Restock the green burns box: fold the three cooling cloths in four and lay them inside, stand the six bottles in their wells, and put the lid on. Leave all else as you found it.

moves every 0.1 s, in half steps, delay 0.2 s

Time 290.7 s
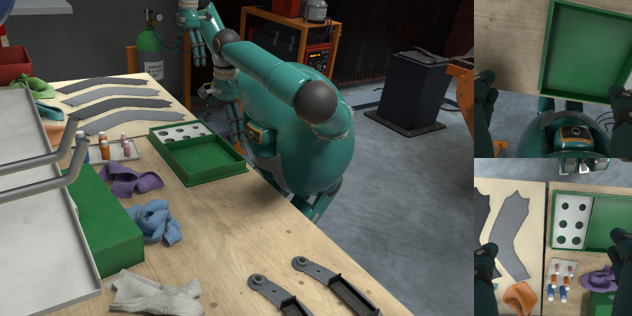C531 R470595571500600500561500421126t500425646i512574647m488574647e472563641 L501625503500600500440499580126t500575645i512426647m488426647e549580447

hold
L500498497500504500500
L502496493500508500500
L504492489500514500500
L505490484500520500500
L507486479500524500500
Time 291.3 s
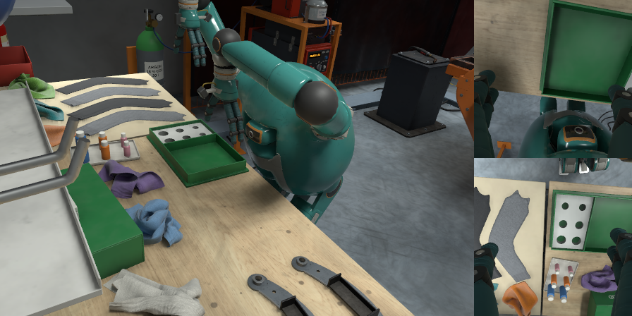C531 R470595571500600500561500421126t500425646i512574647m488574647e472563641 L501624502500600500443499582126t500575645i512426647m488426647e550580447

L508486478500528500500
L508486478500530500500
L507484477500530500500
L507484477500530500500
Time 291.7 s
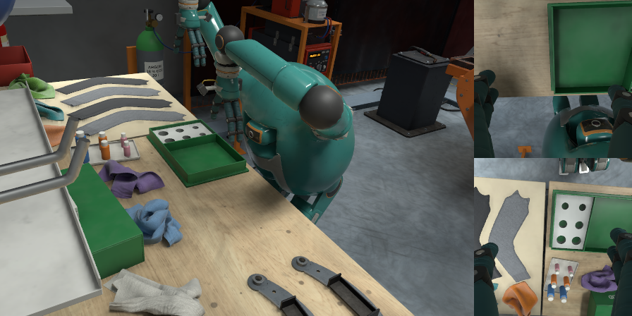C531 R470595571500600500561500421126t500425646i512574647m488574647e472563641 L503621497499600500460499592126t500575645i512426647m488426647e552582445

L509484475499530498500
L509484475499530498500e518498494
L507484477500530500500e526486498
L508484478500530500500e526488498
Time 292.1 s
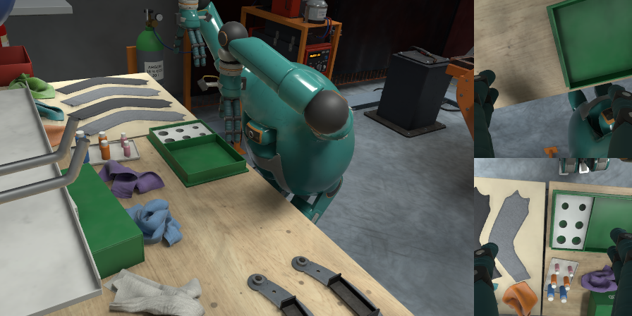C531 R470595571500600500561500421126t500425646i512574647m488574647e472563641 L504617492500600500482500598126t500575645i512426647m488426647e555583443

L510484477500530500500e523492497
L509484475500530500500e523492497
L507484477500530500500e520494497
L507486477500530500500e519494498
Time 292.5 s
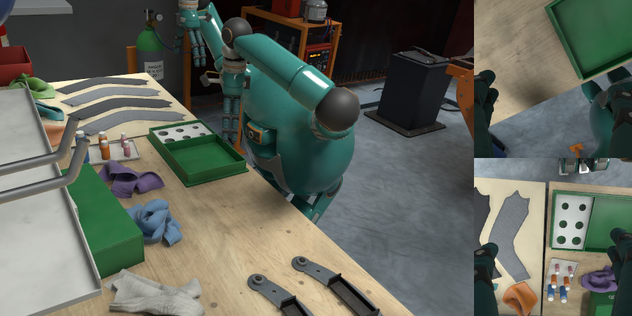C531 R470595571500600500561500421126t500425646i512574647m488574647e472563641 L507613486500600500508500600126t500575645i512426647m488426647e562581442

L507484477500530500500e521488501
L507484477500530500500e520492500
L510484477500528500500
L509484475499528498500e513500497
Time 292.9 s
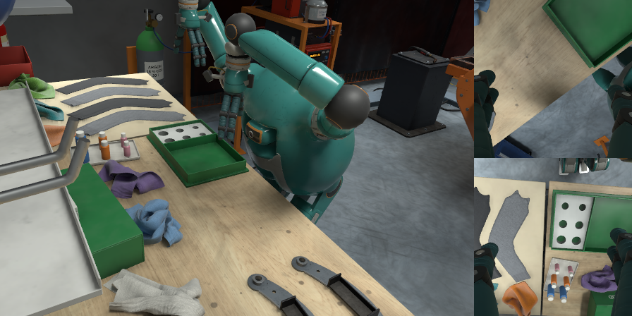C531 R470595571500600500561500421126t500425646i512574647m488574647e472563641 L508610482500600501528500596126t500575645i512426647m488426647e565579442

L507484477500530500500e518492501
L507484477500530500500e518492501
L507484477500530500500
L507486477500530500500
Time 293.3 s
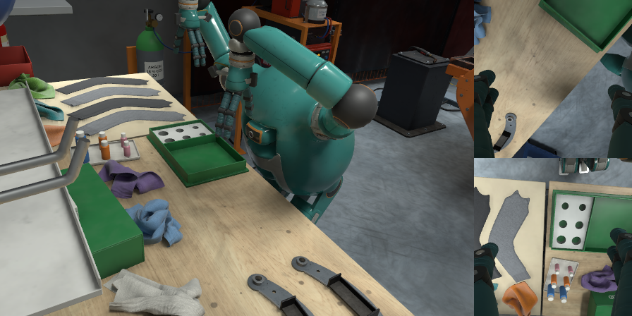C531 R470595571500600500561500421126t500425646i512574647m488574647e472563641 L510607477500600501549500587126t500575645i512426647m488426647e569579442

L509486475500530500500e516494501
L509484475500530500500e518490504
L508482478498530501500e511496501
L508484478500530500500e506502498
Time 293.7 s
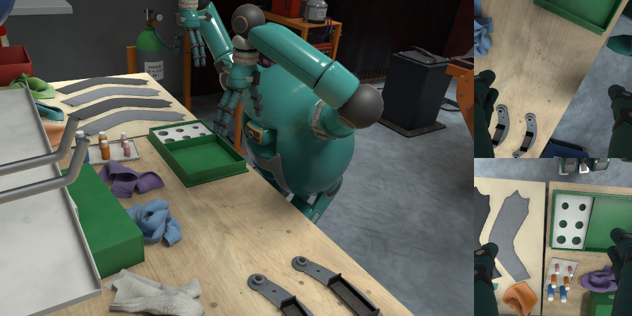C531 R470595571500600500561500421126t500425646i512574647m488574647e472563641 L512603471500600501568500573126t500575645i512426647m488426647e572578442

L507486477500530500500e510496500
L509486475499530498500e516490505
L510484477499528498500e519484508
L508484478500528500500e519484508
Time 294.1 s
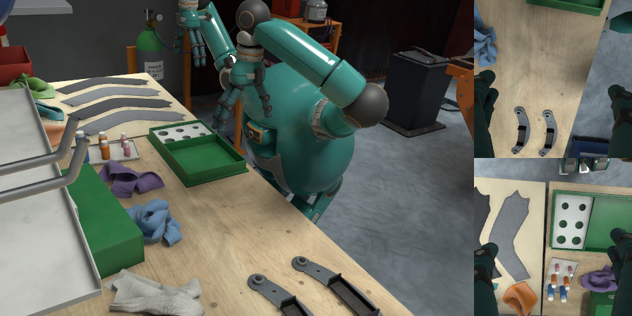C531 R470595571500600500561500421126t500425646i512574647m488574647e472563641 L514600466500600501583500556126t500575645i512426647m488426647e574578442

L507482477500530500500e519484508
L507486477500528500500e516486508
L507486479498526501500e516486508
L505488484498522501500e513488507
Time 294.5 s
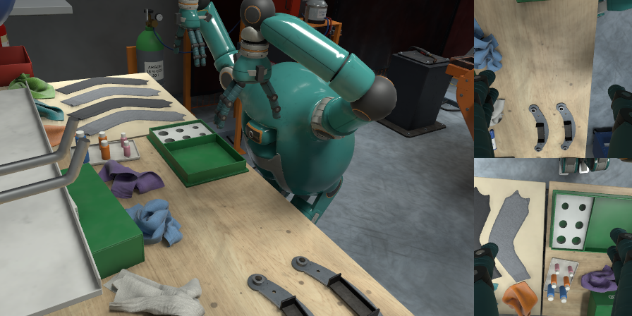C531 R470595571499600500561500421126t500425646i512574647m488574647e472563641 L516596461500600500593500536126t500575645i512426647m488426647e578574444

L506492488500516500500e509492505
L504496492500510500500e505496504
hold
hold
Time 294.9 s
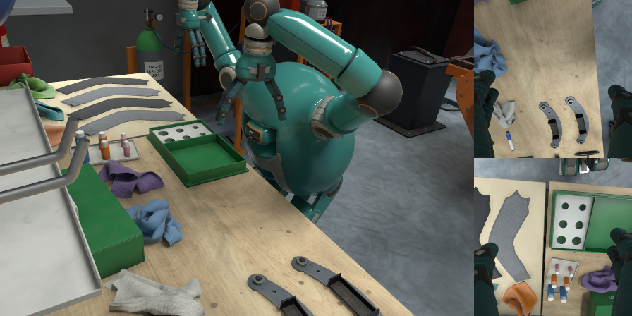C531 R470595571500600500561500421126t500425646i512574647m488574647e472563641 L517594458500600500598500521126t500575645i512426647m488426647e581572445

hold
B500502500
B500506500
B500512500
B500518500
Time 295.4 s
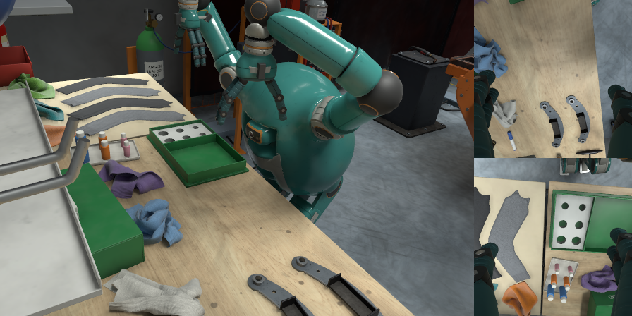C531 R470595571500600500561500421126t500425646i512574647m488574647e472563640 L517594457500600500598500521126t500575645i512426647m488426647e582572444

B500524500
B500528500
B500531500
B500533500
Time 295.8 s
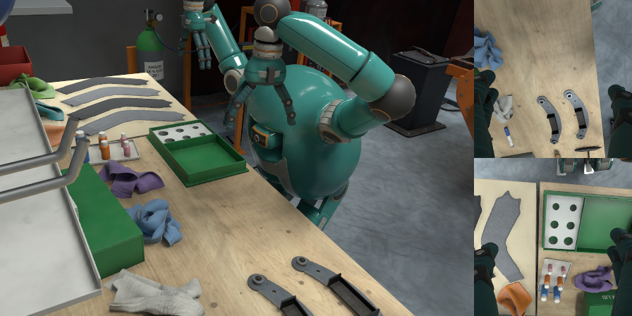C531 R475595564500600500561500421126t500425646i512574647m488574647e476563635 L522594451500600500598500521126t500575645i512426647m488426647e586572439

B500534500
B500534500
B500534500
B500532500
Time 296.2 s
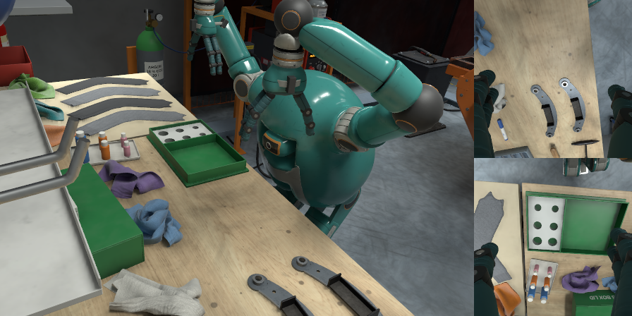C531 R486595551500600500561500421126t500425646i512574647m488574647e487563620 L533594437500600500598500521126t500575645i512426647m488426647e597572425

B500529500
B500525499
B500520499
B500514500
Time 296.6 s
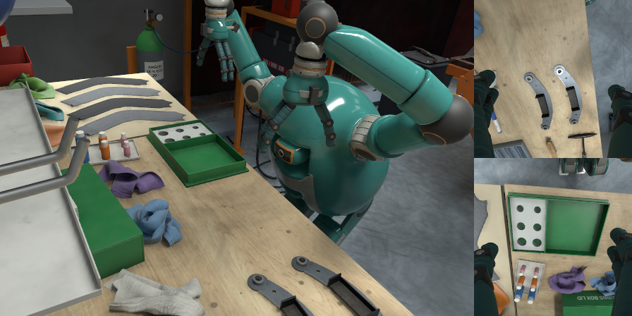C531 R493595541499600500561500421126t500425646i512574647m488574647e493563612 L540594428500600500598500521126t500575645i512426647m488426647e603572417

B500508501
hold
hold
hold
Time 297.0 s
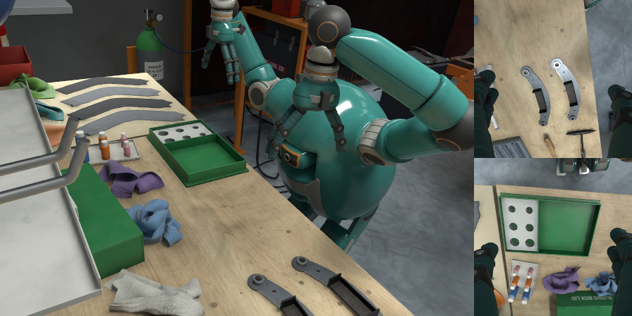C531 R496595537499600500561500421126t500425646i512574647m488574647e498563607 L543594423500600500598500521126t500575645i512426647m488426647e607572411

hold
R496498501497500500500
R489494506494500499500
R483492511493498501500e499510516
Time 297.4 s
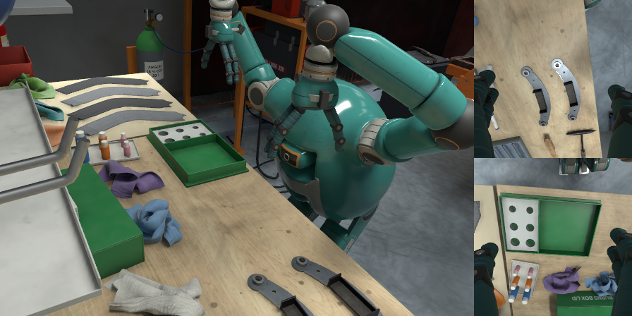C531 R496595537500600500561500421126t500425646i512574647m488574647e497563607 L543594424500600500598500521126t500575645i512426647m488426647e607572411

R477490513490496500500e500512520
R471486515486496498500e495518526
R463486518483496498500e492524529
R457488523482496499500e490530533
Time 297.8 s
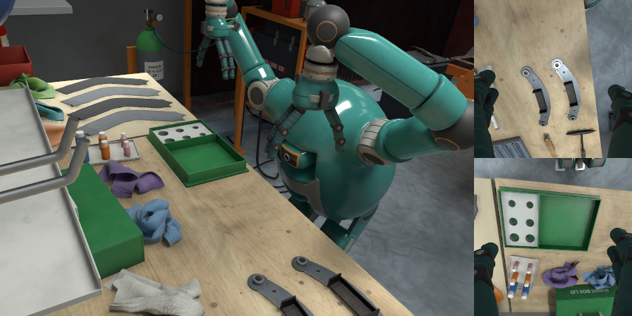C531 R491592540501600491563493422126t500425646i512574647m488574647e496567612 L543594424500600500598500521126t500575645i512426647m488426647e607572411

R452488527479494499500e486536534
R448490528479492499500e483542533
R444496529477488500500e478548530
R440500527476486498500e474554528
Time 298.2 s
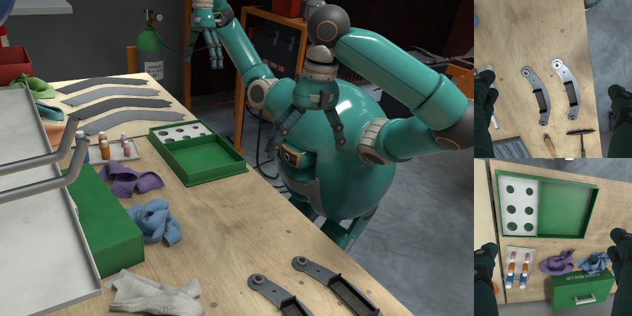C531 R480590545503597476566480428126t500425646i512574647m488574647e493575619 L543594424500600500598500521126t500575645i512426647m488426647e607572411

R437506523476484498500e469556522
R435514517476482498500e464560515
R435522510476480498500e459562506
R433528499477478500500e456564496
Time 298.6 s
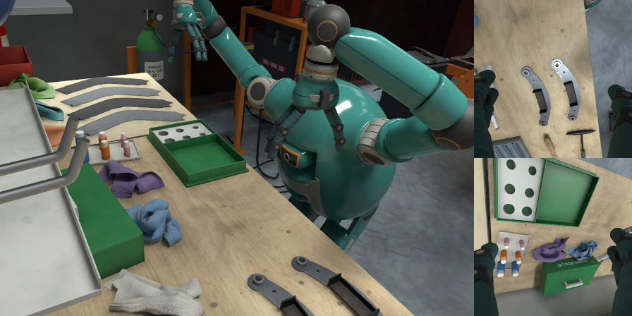C531 R468591549508592461573467439126t500425646i512574647m488574647e488584623 L543594424500600500598500521126t500575645i512426647m488426647e607572411

R436532486478474502500e452562484
R442538471480470503500e451556472
R446542456481468505500e444556457
R452542438485466507500e444546444
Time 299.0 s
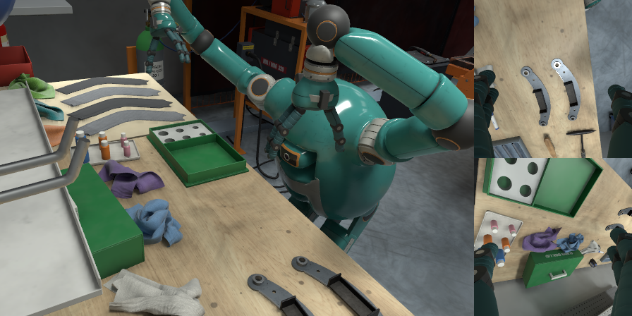C531 R454597547518583447582458461126t500425646i512574647m488574647e478598622 L543594424500600500598500521126t500575645i512426647m488426647e607572411

R460544422488462507500e444536432
R470544409491462507500e450526422 Le500500500
R480544402495464509500e459514418
R490546399501464512500e463506413 Le497504500
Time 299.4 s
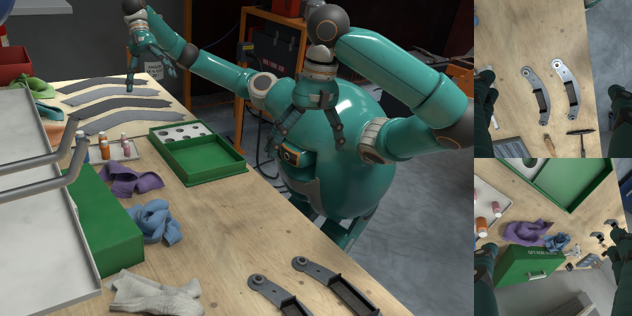C531 R445606532530578445590458490126t500425646i512574647m488574647e466608610 L543594424499600500598501521126t500575645i512426647m488426647e607571411

R499540397503466513500e469494410
R506540399507470512500e477488412
R510538406509472515500e484480414
R514536411512472519500e491476416
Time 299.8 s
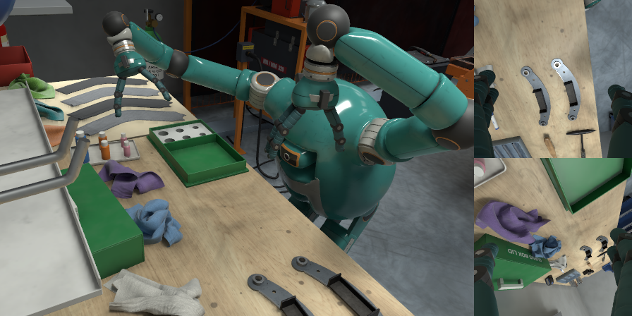C531 R444617507538582457593466517126t500425646i512574647m488574647e457609585 L543594424500600500598500521126t500575645i512426647m488426647e607571411

R516532419515474519500e499470420 Le500504500
R515526428516478521500e505466425 Le500504500
R514522436514478522500e510468431
R513518445513480523500e512466437
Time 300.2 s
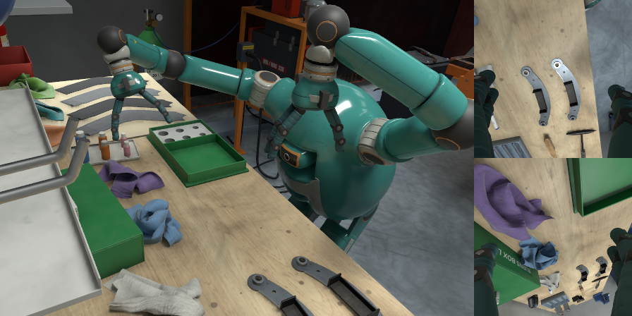C531 R447623492534590472592475531126t500425646i512574647m488574647e456605571 L543594424500600500598500521126t500575645i512426647m488426647e607572411

R509514453514482522500e518462445
R507510459514484522500e520464447
R504504466513486523500e519470452
R502502473512488521500e518472458
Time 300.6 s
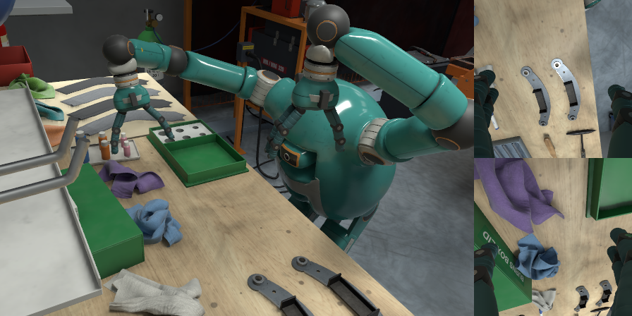C531 R449627479520597488589487544126t500425646i512574647m488574647e460595554 L543594424500600500598500521126t500575645i512426647m488426647e607572411

R500500477509490518500e517476467
R499498483508492517500e516476472
R499498486508492514500e517480479
R499494488506494511500e514484482
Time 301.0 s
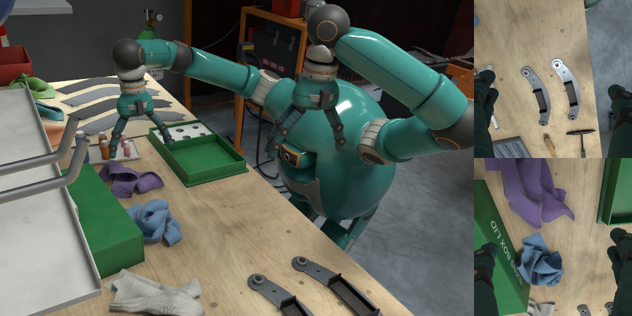C531 R449628475508600495587495550126t500425646i512574647m488574647e463591547 L543594424500600500598500521126t500575645i512426647m488426647e607572411

R499496493503496508500e509488488
R500500497504498505500
hold
hold
